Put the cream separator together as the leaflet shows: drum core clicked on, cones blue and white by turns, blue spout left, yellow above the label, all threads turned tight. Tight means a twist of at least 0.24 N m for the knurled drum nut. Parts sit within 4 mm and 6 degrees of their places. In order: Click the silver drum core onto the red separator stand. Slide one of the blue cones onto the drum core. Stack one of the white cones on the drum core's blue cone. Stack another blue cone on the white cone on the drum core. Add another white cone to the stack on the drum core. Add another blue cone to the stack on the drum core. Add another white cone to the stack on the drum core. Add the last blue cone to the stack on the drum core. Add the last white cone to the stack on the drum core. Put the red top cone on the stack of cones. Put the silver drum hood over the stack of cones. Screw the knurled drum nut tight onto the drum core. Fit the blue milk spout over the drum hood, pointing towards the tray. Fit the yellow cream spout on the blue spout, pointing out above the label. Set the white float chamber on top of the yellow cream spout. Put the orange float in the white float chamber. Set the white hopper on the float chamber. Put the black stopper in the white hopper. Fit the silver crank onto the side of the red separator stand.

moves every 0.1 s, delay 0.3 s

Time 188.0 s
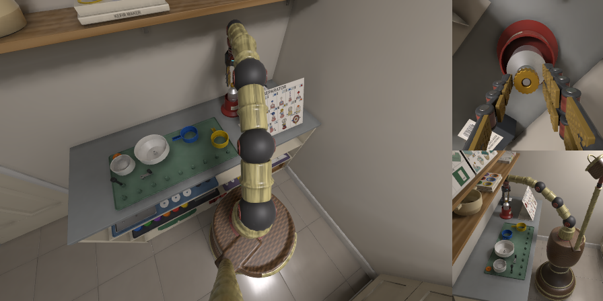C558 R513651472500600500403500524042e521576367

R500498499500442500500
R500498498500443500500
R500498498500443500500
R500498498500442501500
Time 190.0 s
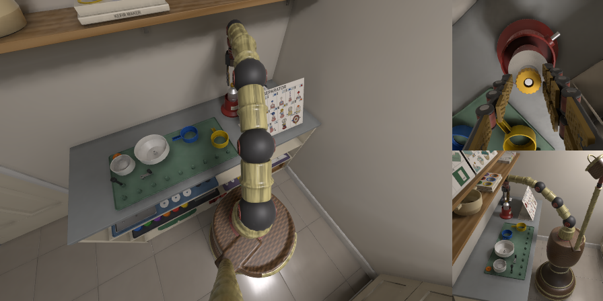C558 R513651472500600499599500484040e521576367

hold
hold
R499498498501504501500
R499498498501523500500
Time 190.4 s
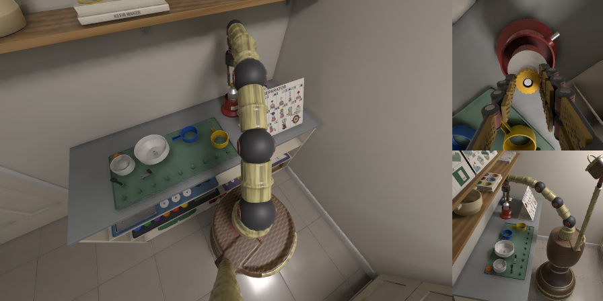C558 R513651472500600499599499484032e521577367

R499498498500544500500
R499498498500556500500
R499498498500558500500
R499498498501558500500
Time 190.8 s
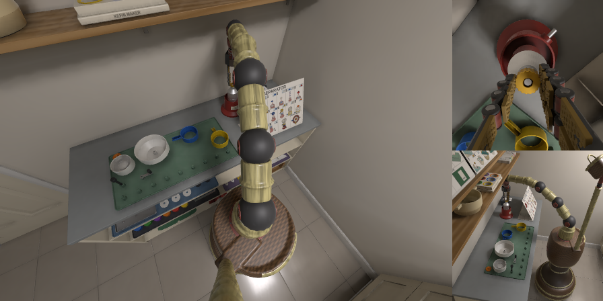C558 R513651472501600500593499464032e520576367

R499498498500558500500
R499498498500558500500
R499498498501558500500
R499498498501559500500
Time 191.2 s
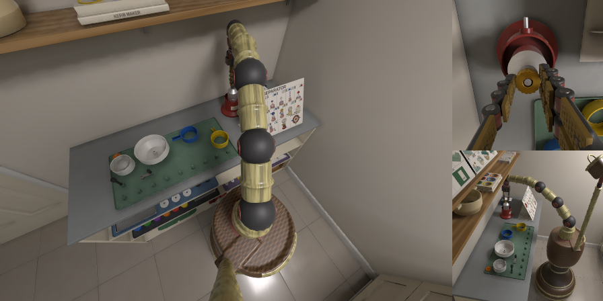C558 R513651472500600500536500407032e520576367

R499498498500559500500
R498498498501558500500
R498498498501558500500
R498498499501558500500
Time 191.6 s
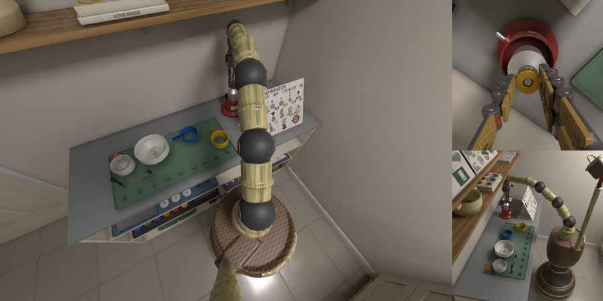C558 R513651472500600500455500411032e520576367

R499498499501558500500
R499498499501558500500
R498498499501558500500
R498498499500558499500
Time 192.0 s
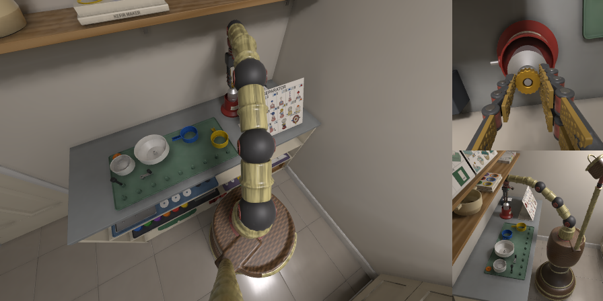C558 R513651472500600499404500473032e520576367

R498498499500558499500
R499498499500559499500
R499498499501559500500
R499498499501558500500
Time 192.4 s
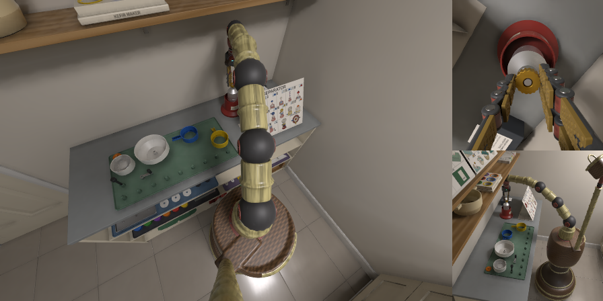C558 R513651472500600499415500553032e520577368

R499498499500558500500
R499498499500558500500
R499498499500558499500
R499498499500558499500
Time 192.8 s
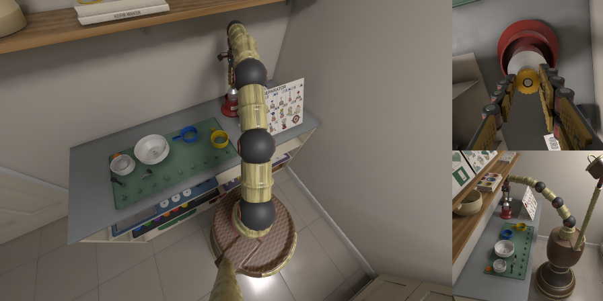C558 R513651472500600500482500598032e521576367

R499498499500558500500
R499498499501558500500
R499498499501555500500
R499498499501536500500
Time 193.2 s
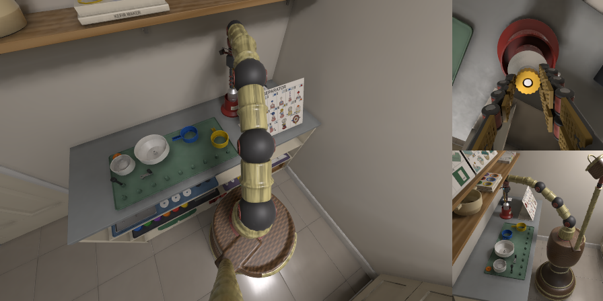C558 R513652472500600499560500580032e521577368

hold
hold
hold
R499498499501500500510
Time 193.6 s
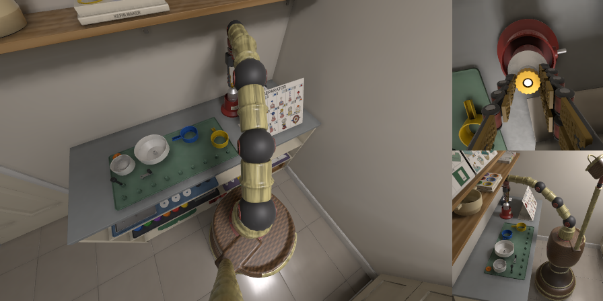C558 R513652472500600499596500529032e521577367

hold
hold
hold
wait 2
R501497497500488500500
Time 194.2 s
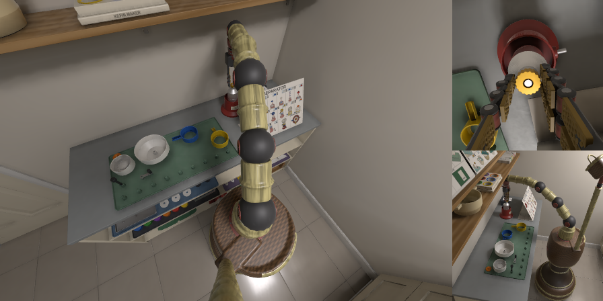C558 R513652472500600500596500529037e521577367

R501497497500466500500
R500498498500449500500
R500498498500443500500
R500498498500442500500
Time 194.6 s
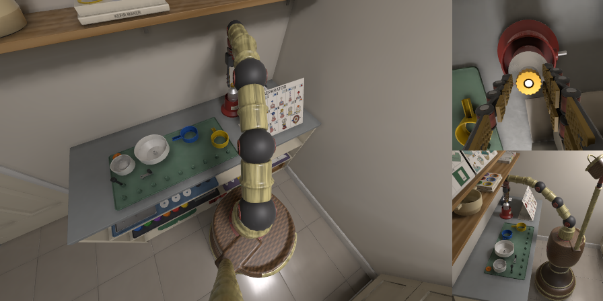C558 R513652472500600500591500541042e521576367

R500498498500443500500
R500498498500443500500
R500498498500442500500
R500498498500442500500
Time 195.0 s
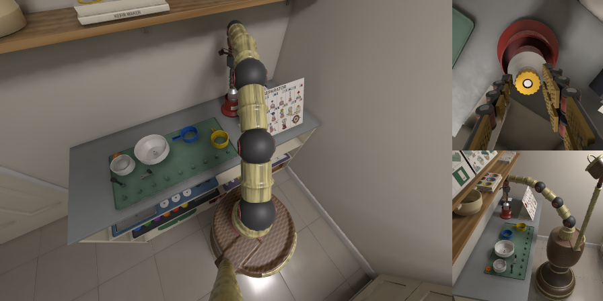C558 R513651472500600500533500594042e521576367

R500498498500443500500
R500498498500443500500
R500498498500442500500
R500498498500442500500
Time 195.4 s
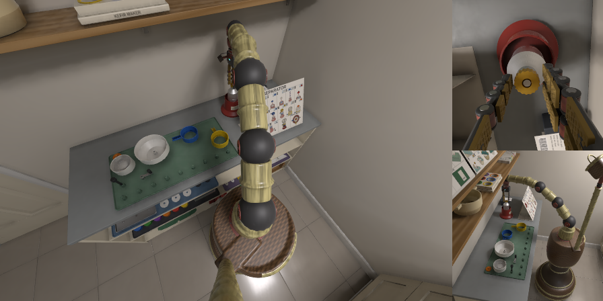C558 R513652472500600500452500588042e521576367

R500498498500443500500
R500498498500443500500
R500498498500443500500
R500498498500442500500
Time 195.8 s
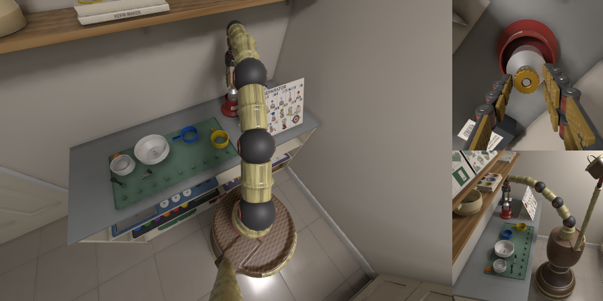C558 R513652472500600500403500524042e521576367

R500498498500442500500
R500498498500443500500
R500498498500443500500
R500498499500442500500
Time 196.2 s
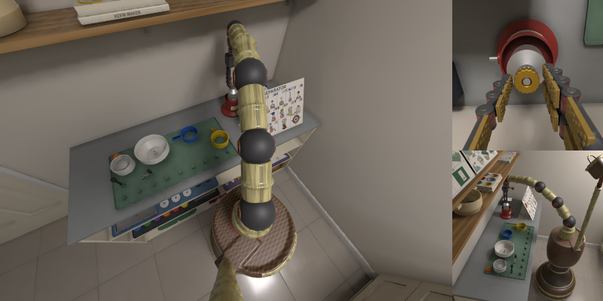C558 R513652472500600500417500444042e521576367

R500498499500442500500
R500498498500443500500
R500498498500443500500
R500498498500443500500
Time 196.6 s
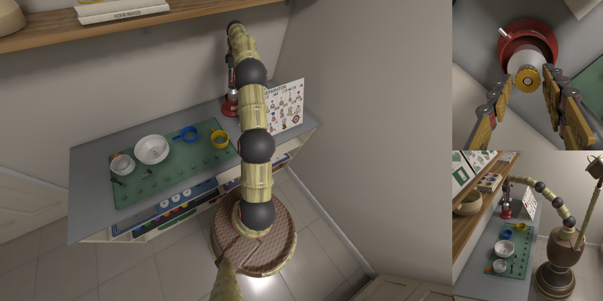C558 R513651472500600500485500401042e521576367

R500498498500442500500
R500498498500442500500
R500498498500443501500
R499498498500455501500
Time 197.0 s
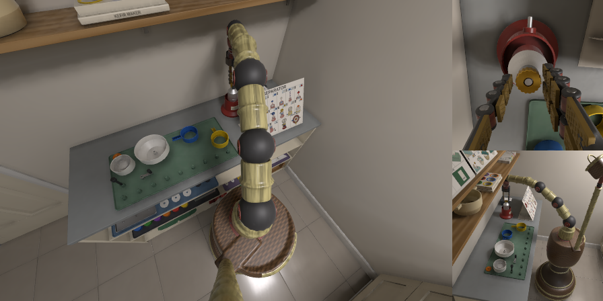C558 R513651472500600500563500422042e521576367

R500498498501477500500
hold
R500498498500500500500
R500498498500500500478
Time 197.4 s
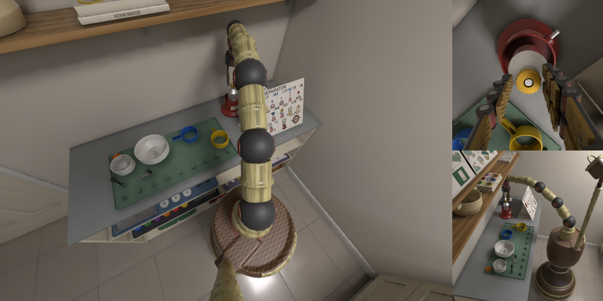C558 R513651472500600499598500482042e521577367

hold
hold
hold
hold
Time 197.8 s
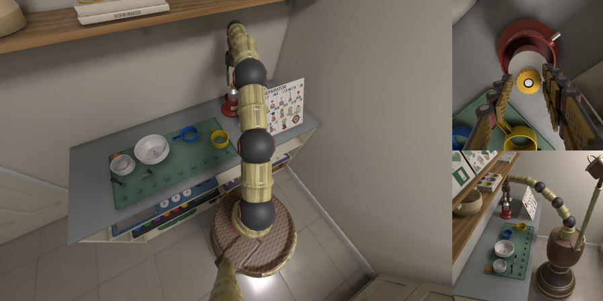C558 R513652472500600500599500484042e521576367

hold
hold
hold
hold
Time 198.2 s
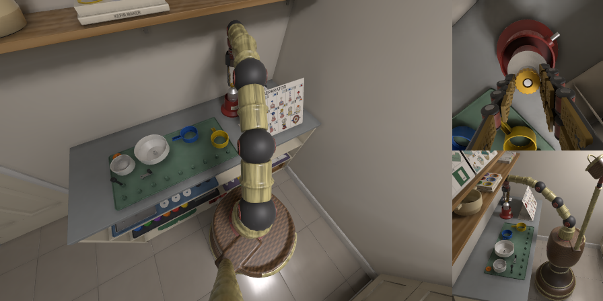C558 R513652472500600500599500484033e521576367

hold
R499498498500513500500
R499498498500535500500
R499498498500551500500
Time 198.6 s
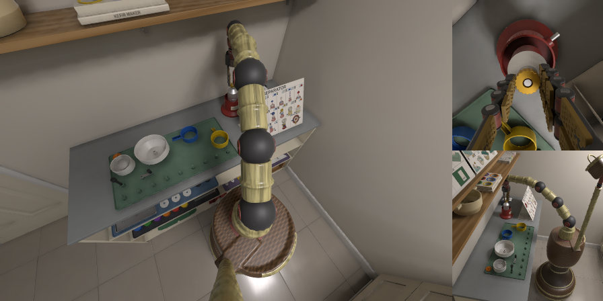C558 R513652472500600500599500484032e521576367

R499498498500557500500
R499498498500558500500
R499498498500559500500
R498498498500559500500
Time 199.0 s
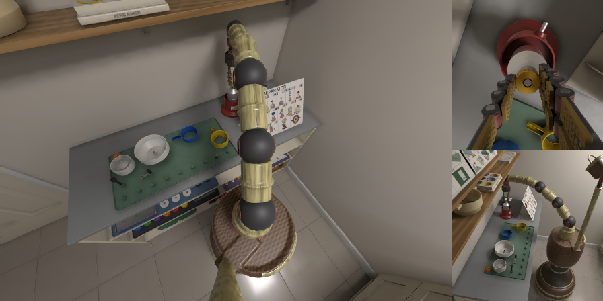C558 R513652472500600500578500437032e521576367

R498498498500558500500
R498498498500558500500
R498498499500558500500
R498498499500558500500
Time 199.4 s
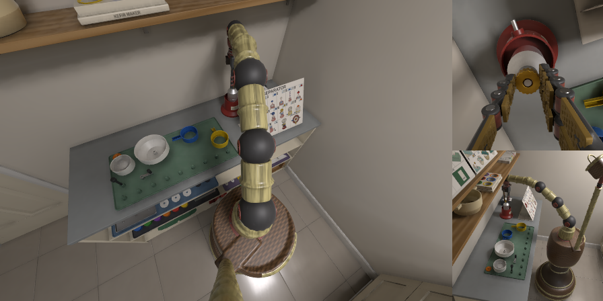C558 R513652472500600500505500400032e521576367

R498498499501558500500
R498498499501559500500
R499498499501559500500
R499498499501558500500
